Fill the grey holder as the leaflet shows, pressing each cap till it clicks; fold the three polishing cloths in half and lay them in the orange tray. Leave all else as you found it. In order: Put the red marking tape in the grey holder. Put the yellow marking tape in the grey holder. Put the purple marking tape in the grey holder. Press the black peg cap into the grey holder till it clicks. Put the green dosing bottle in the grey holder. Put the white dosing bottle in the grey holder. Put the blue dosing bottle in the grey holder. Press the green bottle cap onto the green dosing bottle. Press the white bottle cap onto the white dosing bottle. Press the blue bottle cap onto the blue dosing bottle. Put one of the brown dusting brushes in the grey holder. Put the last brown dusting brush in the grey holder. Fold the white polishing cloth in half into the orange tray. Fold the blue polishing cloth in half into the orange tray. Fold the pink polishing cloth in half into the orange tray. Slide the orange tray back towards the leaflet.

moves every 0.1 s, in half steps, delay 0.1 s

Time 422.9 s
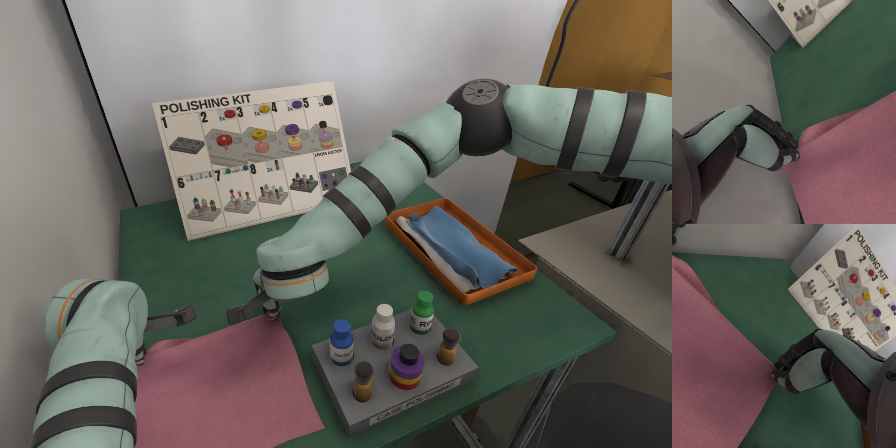C535 R474618355500600500456500590000t514535603i517546605m504544603e546540363 L428617335500600501563501422000t514470604i520459605m504457604e474571250

Rt501515494 L504498499
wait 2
Ri499486494m500496498
hold
Rt501515493
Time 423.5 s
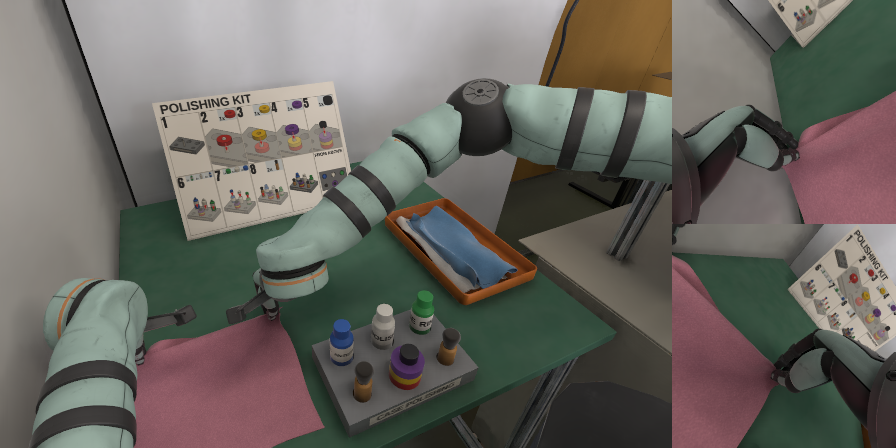C535 R474618355500600500456500590000t513535603i515546605m504544604e546540363 L428618335500600501563501422000t514470604i520459605m504457604e474571250

hold
hold
R504492499 L503492500
R503486500 L503486500
R504480502 L503478500
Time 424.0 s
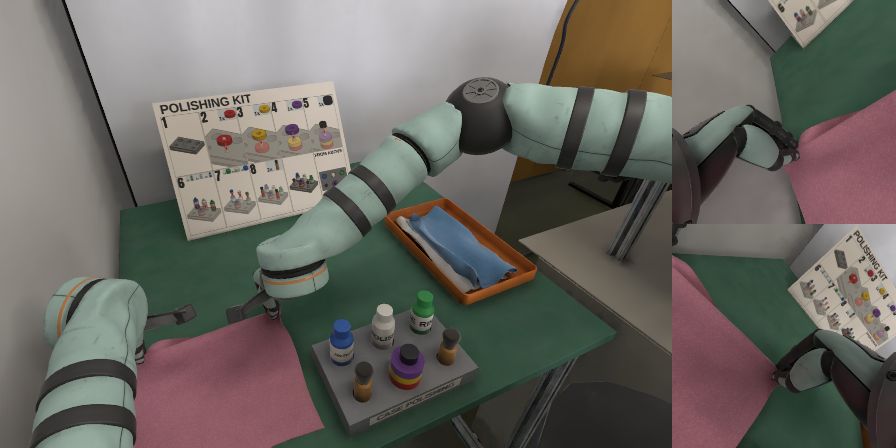C535 R474616355500600500456500590000t512535603i514546605m504544604e546539363 L428616336500600501563501422000t514470604i520459605m504457604e474571250

R504472502 L503472500
R502462503 L504462502
R502454503 L504454502
R502448503 L505446504
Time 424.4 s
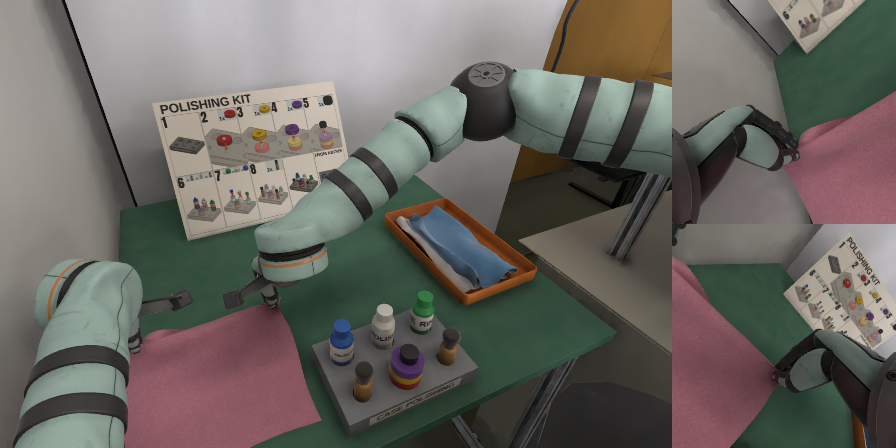C535 R474609356500600500456500590000t512535603i514546605m504544604e547533365 L428609336500600501563501422000t514470604i520459605m504457604e472568249

R502442503 L505440504
R503438505 L503436505
R503436505 L503436505
R503436505e509472506 L506436505
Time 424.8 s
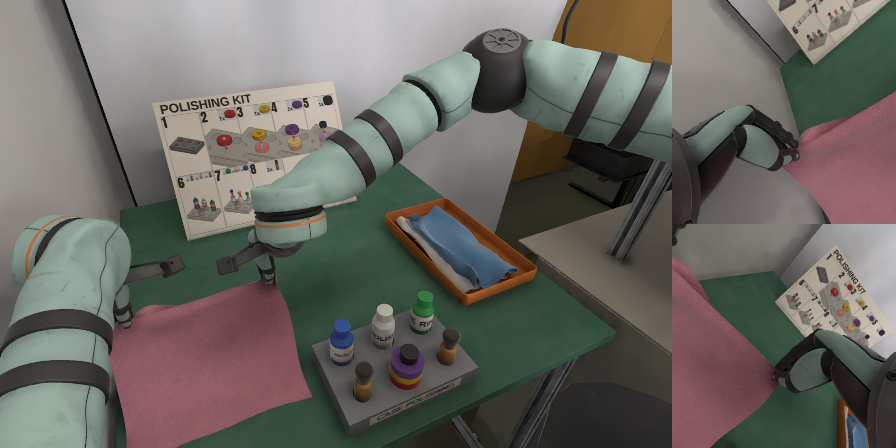C535 R474596357500600500456500590000t512535603i514546605m504544604e549524366 L428596337500600501563501422000t514470604i520459605m504457604e470562250

R503436505 L506436505
R505438507 L506436505
R506438505 L507436503e494462512
R508438504 L508436504
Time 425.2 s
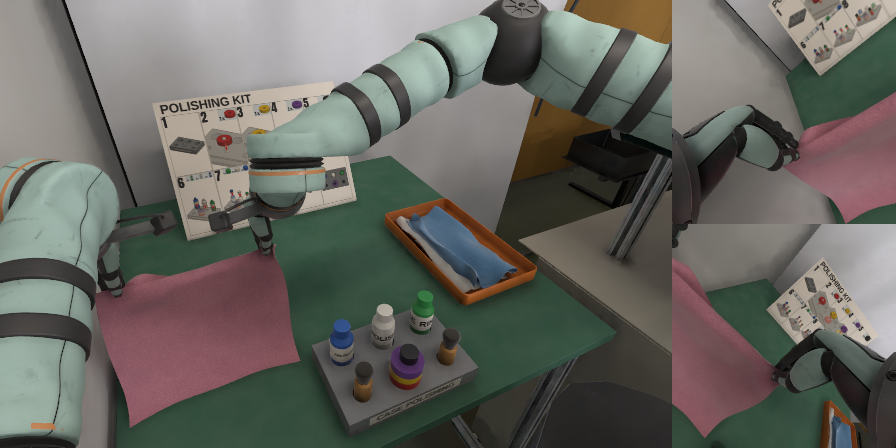C535 R475581358500600500456500590000t512535603i514546605m504544604e551517367 L429581338500600501563501422000t514470604i520459605m504457604e469555252

R508436504 L509436506
R510438503 L510438510
R513442501500502500500 L510442515500504500500
R517452496500512500500 L511452519500516500500
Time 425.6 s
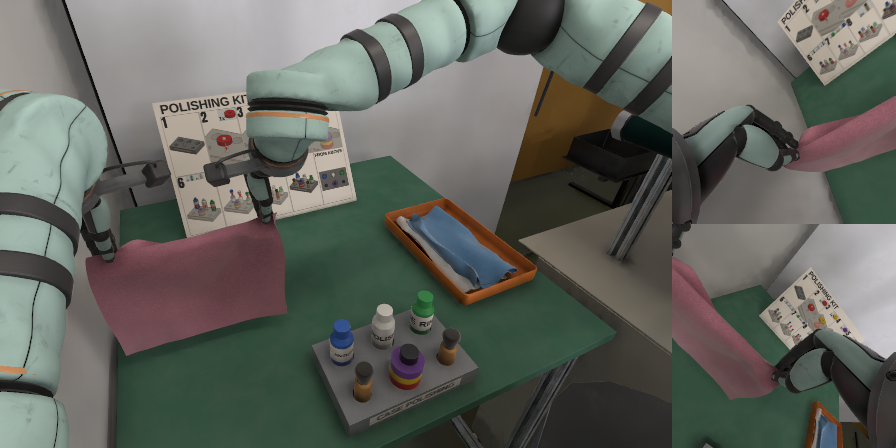C535 R476570359500600500457500590000t512535603i514546605m504544604e555509367 L430570341500600501562501422000t514470604i520459605m504457604e469548255

R517462493500522500500 L511462522500528500500
R518472490500526500500 L510472525500532500500
R516480489500524500500 L510478525501532502500
R516484489499522498500 L509482523500528503500
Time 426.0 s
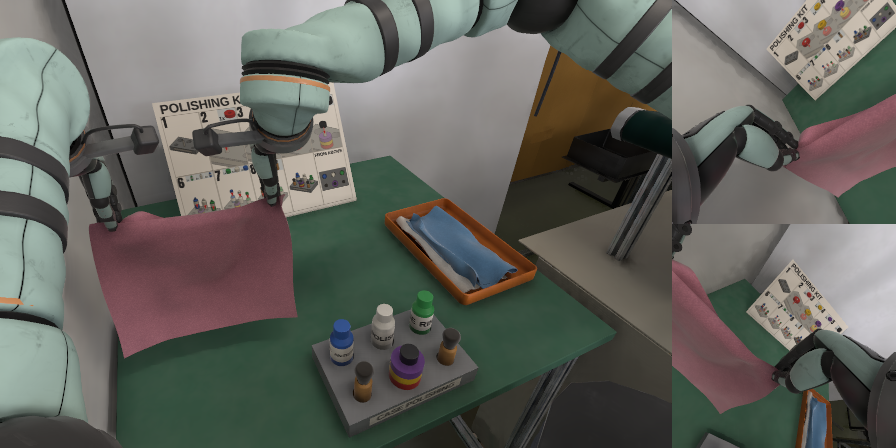C535 R480563356500600500476500597000t512535603i514546605m504544604e554504363 L432563347500600501540501408000t514470604i520459605m504457604e471543262

R518486490502520499500 L511486522498524501500
R515488494502516499500 L509486520500520500500
R513488494500514500500 L509488516500518500500
R510490493500512500500 L508490511501514502500
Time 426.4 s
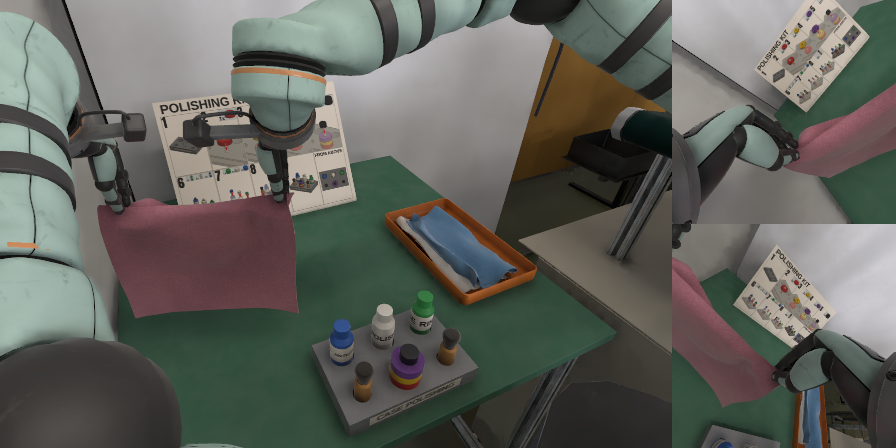C535 R482561355500600500487500599000t512535603i514546605m504544604e554502361 L433561351500600500527500404000t514470604i520459605m504457604e474539269

R510494493500508500500 L506492508501510502500
R507496495500506500500 L506494505500508500500
R506496498
R504496499 L504496499500502500500
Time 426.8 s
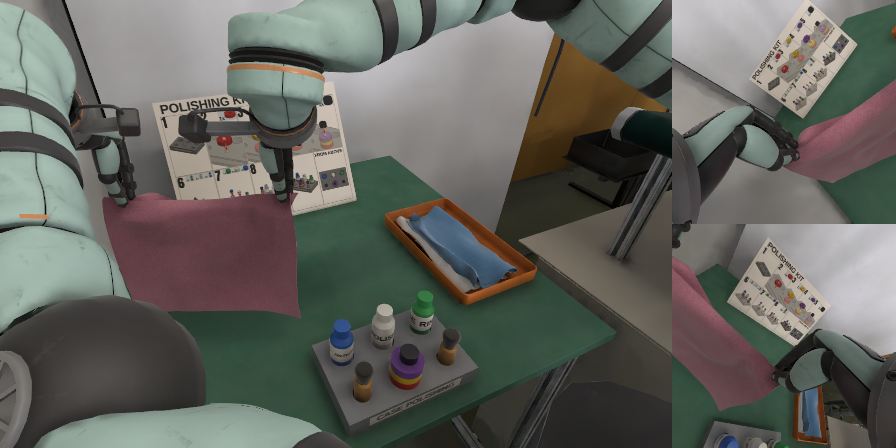C535 R483561354500600500492500600000t512535603i514546605m504544604e553501360 L434561353500600500521500402000t514470604i520459605m504457604e476537271

hold
hold
hold
hold
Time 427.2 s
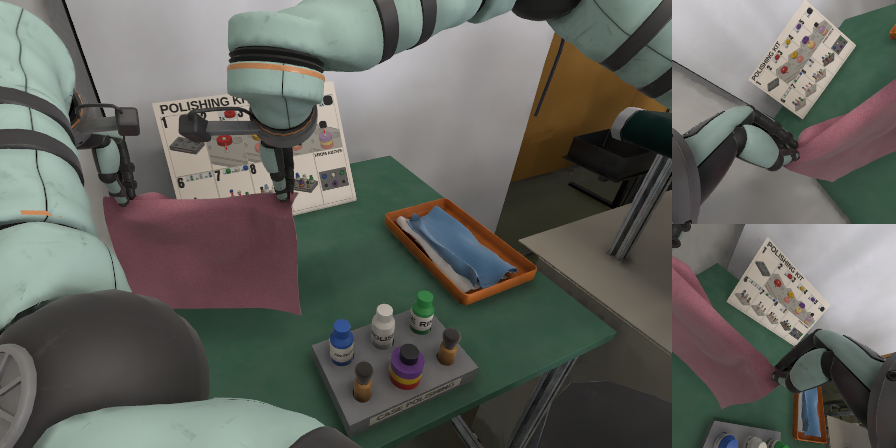C535 R483561354500600500492500600000t512535603i514546605m504544604e554501360 L434561353500600500520500402000t514470604i520459605m504457604e476537271

hold
L504496495
L503496493
hold
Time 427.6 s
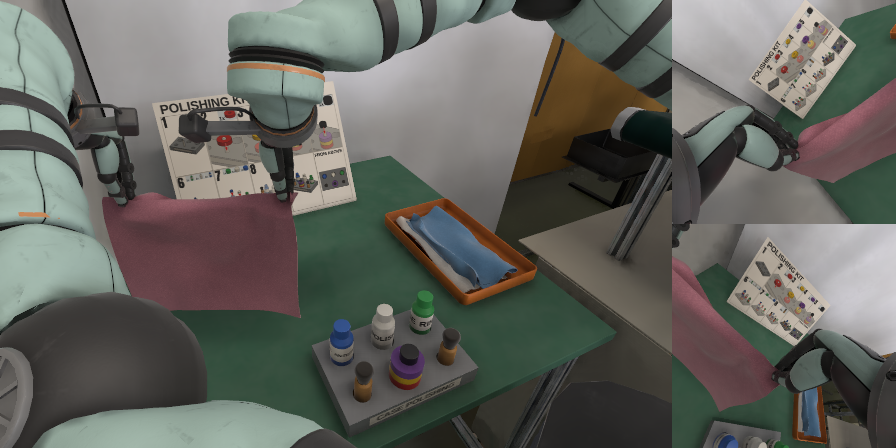C535 R483561354500600500491500600000t512535603i514546605m504544604e554501360 L434561352500600500520500402000t514470604i520459605m504457604e476537271

hold
hold
hold
hold
hold
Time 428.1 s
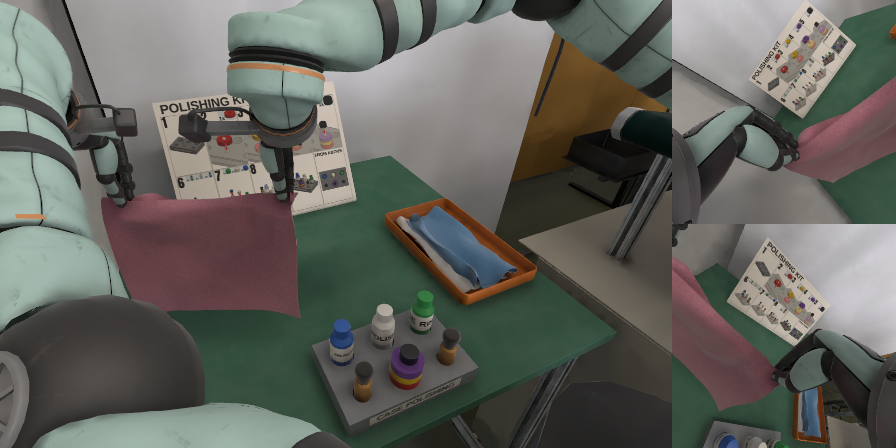C535 R483561354500600500491500600000t512535603i514546605m504544604e554501360 L433560352500600500520500402000t514470604i520459605m504457604e475537271

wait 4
B500500496
B501501487
B501502477
B502502468
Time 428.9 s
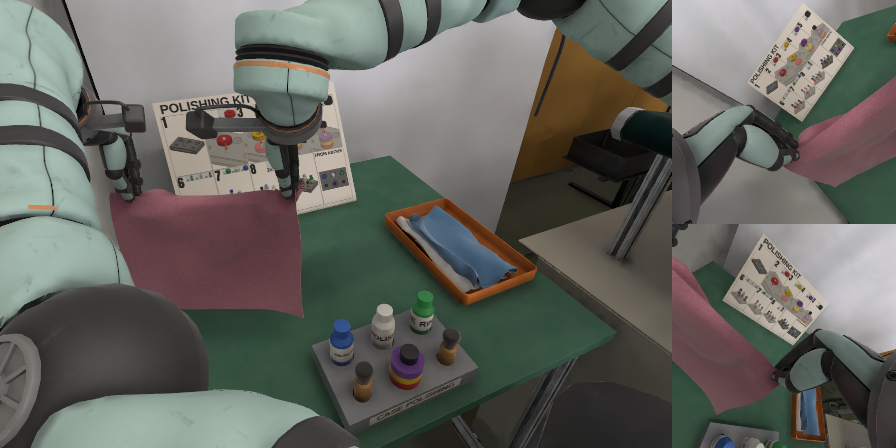C535 R486561358500600500495500600000t512535603i514546605m504544604e557501361 L436560358500600500517500401000t514470604i520459605m504457604e475537275

B502503460
B502504452
B503504445
B504504438
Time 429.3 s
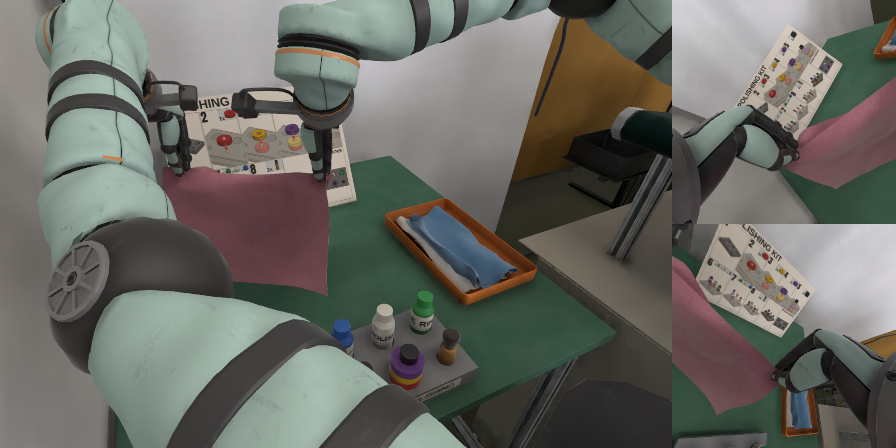C535 R501561373500600500512500599000t512535603i514546605m504544604e569501364 L452560382500600500500500400000t514470604i520459605m504457604e476537291

B504504432
B504505428
B504505424
B504505422
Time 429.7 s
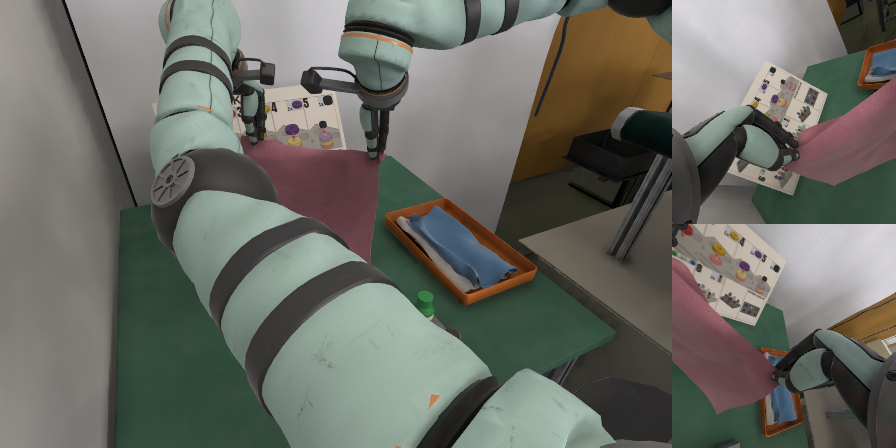C535 R521561388500600500532500595000t512535603i514546605m504544604e588501365 L475561406500600500480500402000t514470604i520459605m504458604e481537315

B504506421
B505506421
B505505423
B504505424
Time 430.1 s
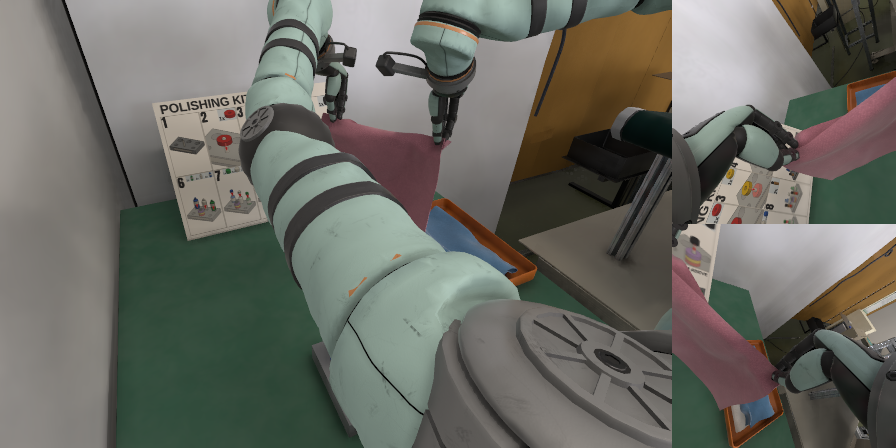C535 R553561401500600500556500583000t512535603i514546605m504544604e609501362 L513561431500600500454500411000t514470604i520459605m504458604e493537339

B504505428
B504504433
B503504438
B503504444
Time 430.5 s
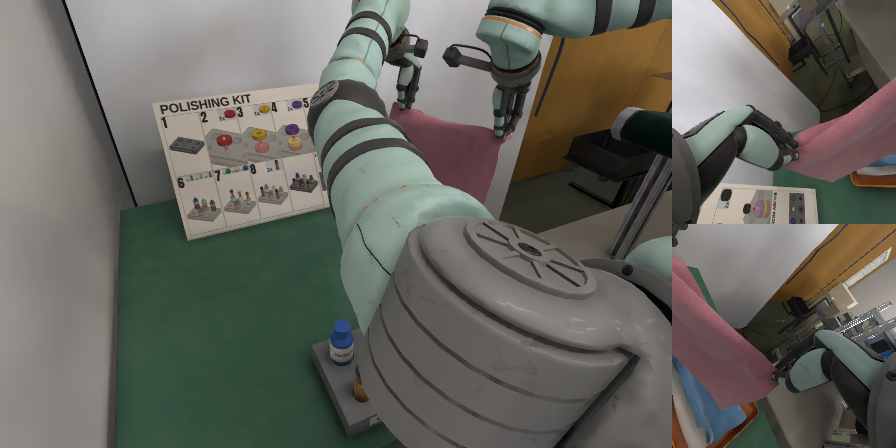C535 R579561405500600500572500570000t513535603i514546605m504544604e626501355 L546561443500600500437500422000t513470604i520459605m504458604e508537357

B503503452
B502503460
B501503469
B501502477
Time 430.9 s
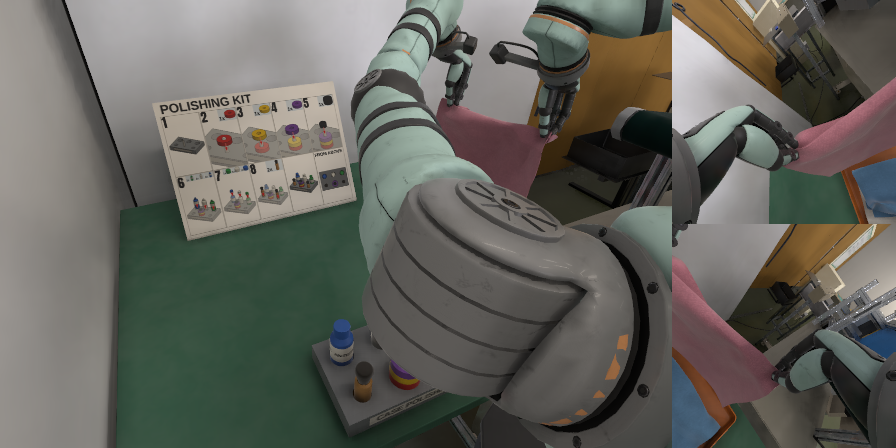C535 R593561405500600500579500561000t513535603i514546605m504544604e635501349 L565561446500600500429500430000t513470604i520459605m504458604e518537366

B501501486
hold
hold
hold
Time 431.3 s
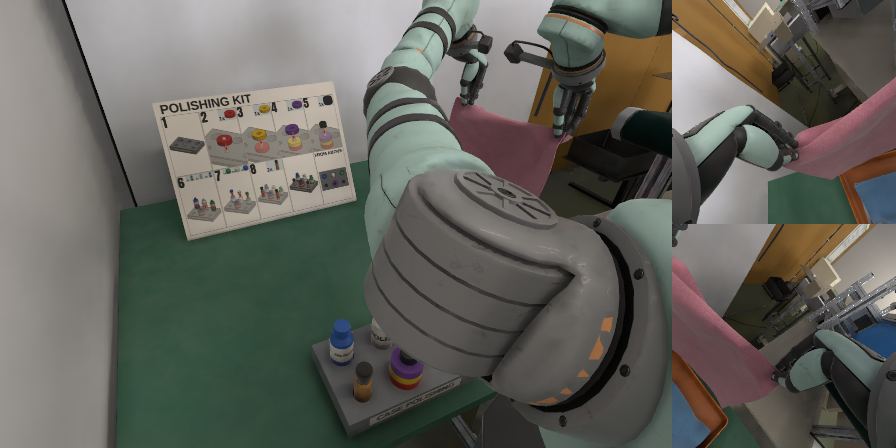C535 R595561405500600500580500560000t513535603i514546605m504544604e637501348 L568561446500600500427500431000t513470604i520459605m504458604e520537368

hold
hold
hold
hold
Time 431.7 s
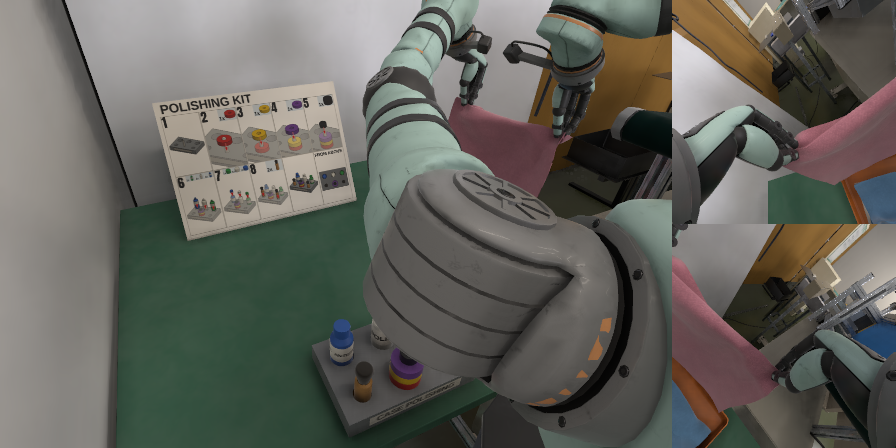C535 R595561405500600500580500560000t513535603i514546605m504544604e637501348 L567560446500600500428500431000t513470604i520459605m504458604e520537368

hold
hold
R499498496 L500498493
R497498492500502500500 L499498491500502500500
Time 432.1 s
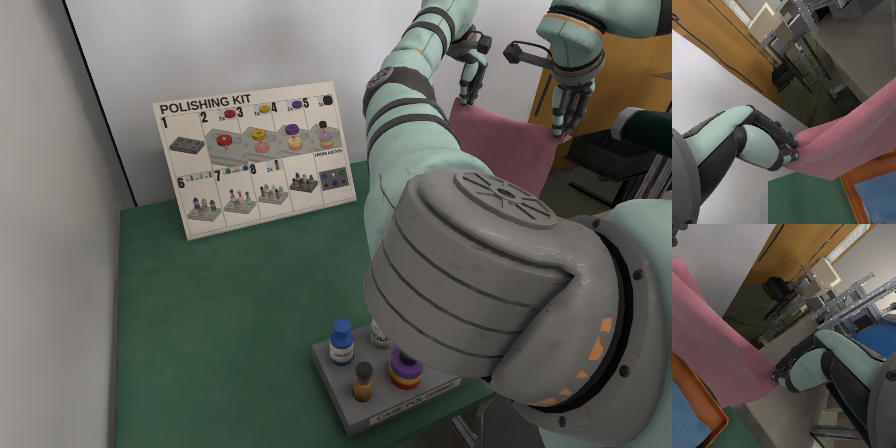C535 R595561405500600500580500560000t513535603i514546605m504544604e637501348 L567561446500600500427500431000t513470604i520459605m504458604e520538368

R492498486500504500500 L498498490500504500500
R487498482500506500500 L495500486500506500500
R484500477500510500500 L495500482500508500500
R479502473500510500500 L495500479500510500500
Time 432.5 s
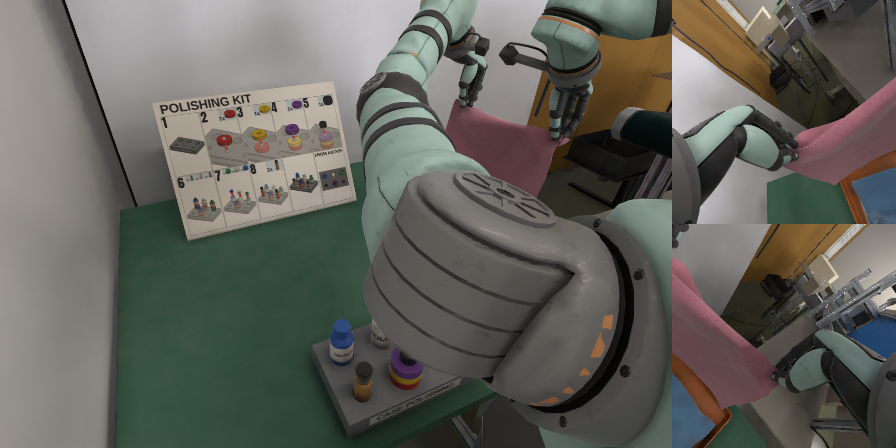C535 R592561402500600500583500556000t513535603i514546605m504544604e634500348 L567561444500600500425500434000t513470604i520459605m504458604e517540368

R478502472500510500500 L495502479500512500500
R480500472500510500500 L495500482500510500500
R483500475498510501500 L496500483500508500500
R486500480498508501500 L498500484500508500500
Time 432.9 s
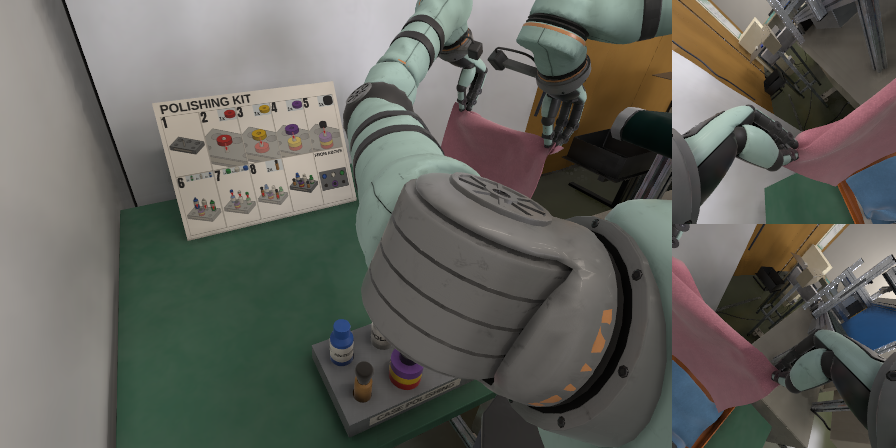C535 R587562396500600500588500548000t513535603i514546605m504544604e630500348 L565562440500600500419500441000t513469604i520459605m504458604e514542367

R490500482500506500500 L500500486500508500500
R492500486500504500500 L499498488
R495498489500502500500 L500498493500502500500
R497496492500502500500 L501498494500502500500
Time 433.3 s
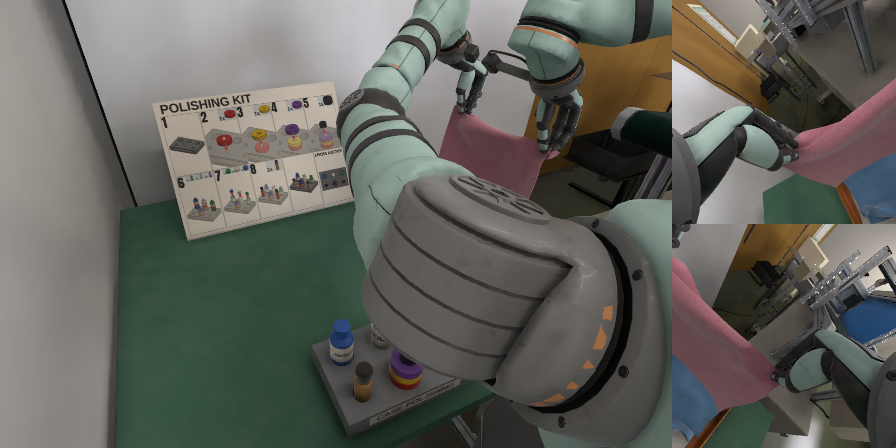C535 R585562394500600500589500546000t513535603i514546605m504544604e628500347 L565563439500600500417500444000t513469604i520459605m504458604e512544367

hold
hold
L500496497
hold
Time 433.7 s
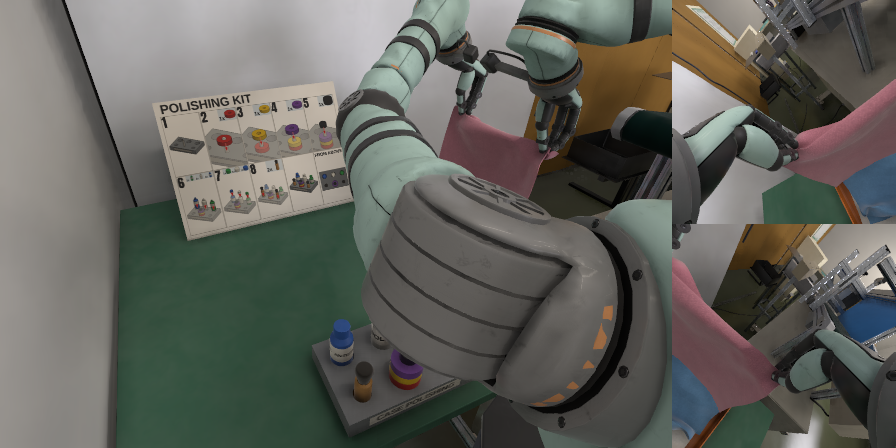C535 R585562393500600500589500546000t513535603i514546605m504544604e628500347 L565563439500600500417500444000t513469604i520459605m504458604e512544367

hold
hold
L502496496
R505498497 L505496497
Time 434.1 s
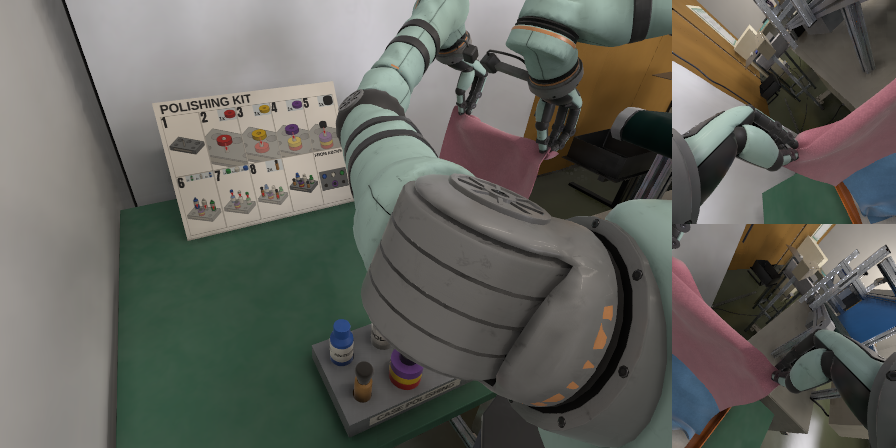C535 R585562393500600500589500546000t513535603i514546605m504544604e628500347 L565563439500600500417500444000t513469604i520459605m504458604e512544367

hold
hold
L502496496
hold
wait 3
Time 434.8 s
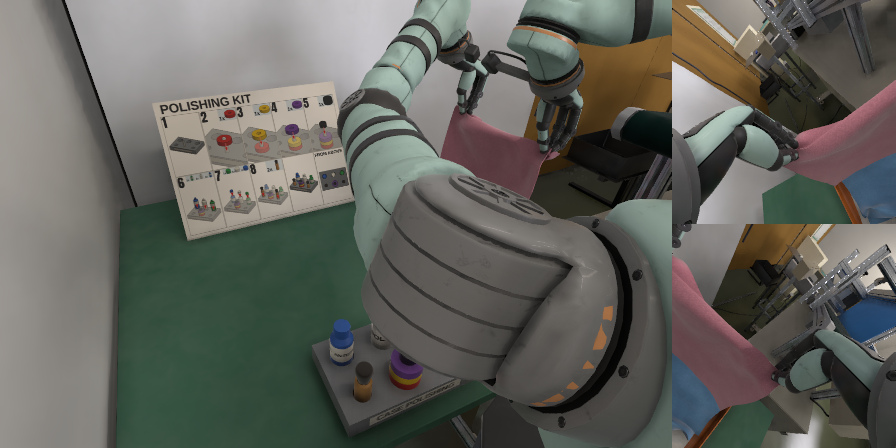C535 R585563393500600500589500546000t513535603i514546605m504544604e628500347 L565563439500600500417500444000t513469604i520459605m504458604e512544367

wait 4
R503498498 L502496496
R506498498 L505498497
R510500498 L508498497
R515502497 L512498496
R520504498 L514498495
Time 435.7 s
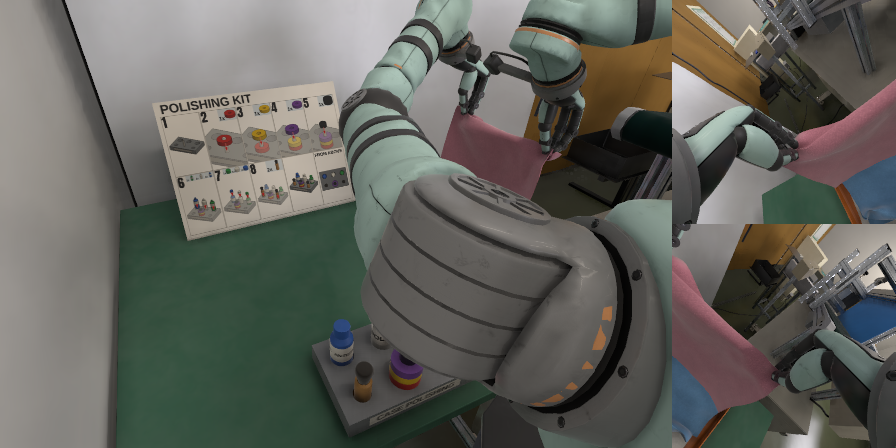C535 R587563394500600500589500546000t513535603i514546605m504544604e630500348 L567563439500600500417500444000t513469604i520459605m504458604e514544367

R523506498 L517500496
R526508499 L519502496
R529510499 L521504495
R529516499 L520510493
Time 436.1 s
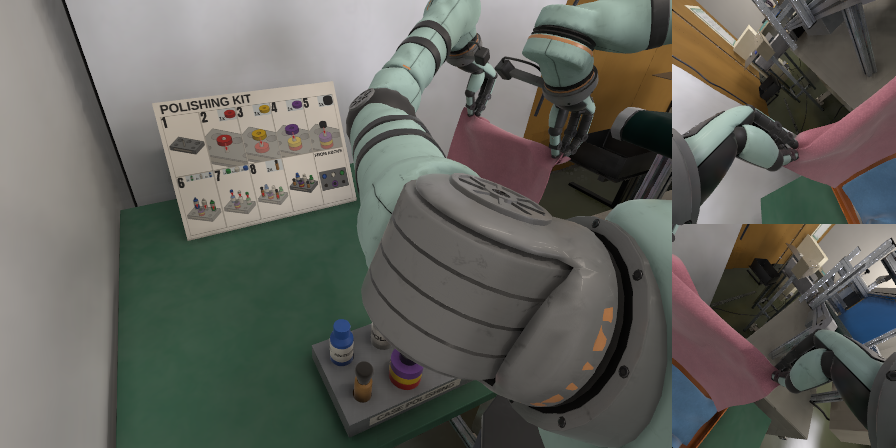C535 R593566394500600500589500546000t513535603i514546605m504544604e634501348 L571564439500600500417500444000t513469604i520459605m504458604e516544367

R524520500 L517516496
R513526498 L510520498
R506530498 L505524497
R499528496 L499526496
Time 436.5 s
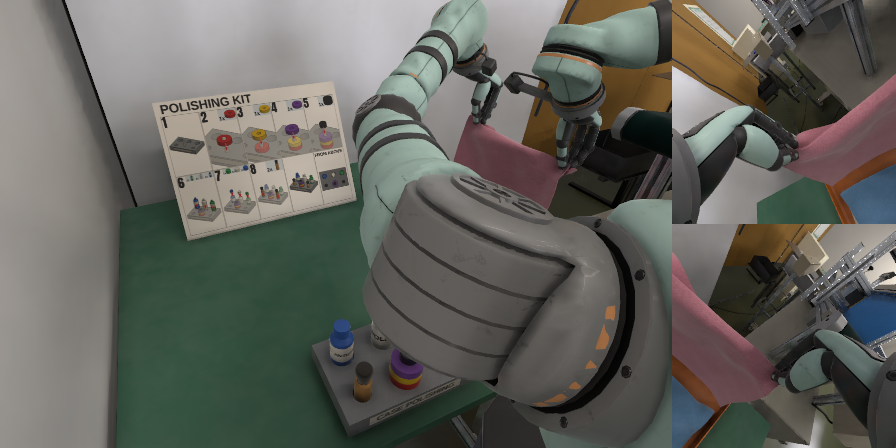C535 R596572394500600500589500546000t513535603i514546605m504544604e637504350 L573569438500600500417500444000t513469604i520459605m504458604e517547367

R493528493 L492526496
R484524492 L485522493
R478518489 L482516488
R475514488e480524509 L478514489
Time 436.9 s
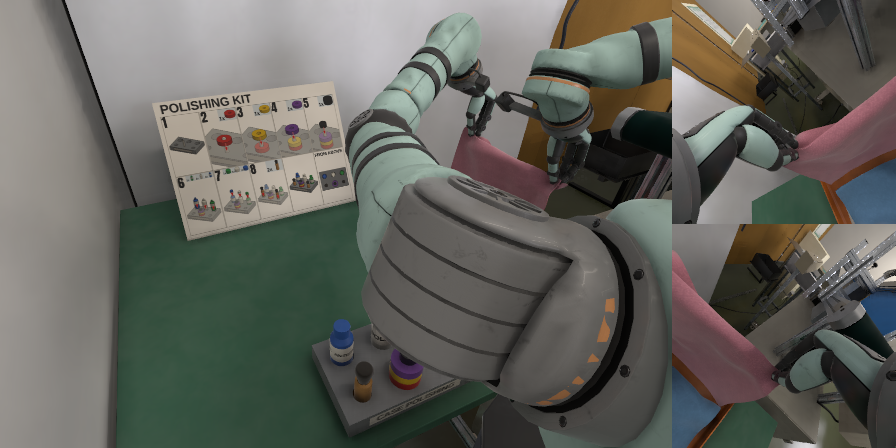C535 R592578393500600500589500546000t513535603i514546605m504544604e634507351 L570575437500600500417500444000t513469604i520459605m504458604e513551366

R474512487 L476512490
R474512487 L476512490
R475514488 L478512489
R476514490 L480512489
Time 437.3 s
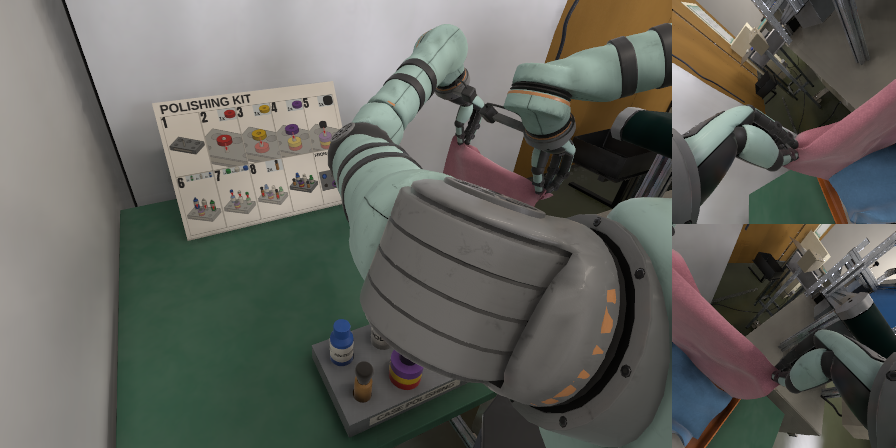C535 R586582391500600500589500546000t513535603i514546605m504544604e629511352 L565579436500600501417500444000t513469604i520459605m504458604e508555365

R480514489 L481514491
R483514490 L484512492
R484512492 L485510493
R487508492 L488506494
